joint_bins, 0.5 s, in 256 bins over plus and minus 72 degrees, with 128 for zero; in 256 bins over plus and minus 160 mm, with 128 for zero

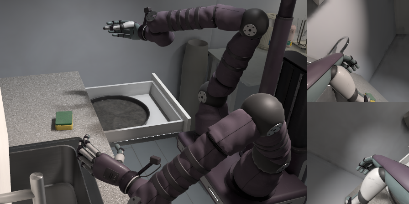R joints 77 -46 37 131 68 -12 42, 401 -517 497, 93 -36 -7, -37 -91 -18, 82, tips 15 -5 140, 21 92 141, 4 92 141, -12 93 136, -27 93 121. L joints 12 28 1 108 98 71 -79, 556 42 333, -7 -99 -9, -91 9 -39, 82, tips 15 5 140, 21 -93 141, 4 -92 141, -12 -93 136, -28 -93 121. Torso joints 493. Camera 763 923 1000, -33 -80 -50, -94 34 6

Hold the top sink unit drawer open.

162 121 117 132 125 166 141 95 128 139 128 128 113 128 128 113 128 128 113 128 128 117 128 113 139 134 125 124 122 98 94 128 117 128 128 143 128 128 143 128 128 143 128 128 139 128 128
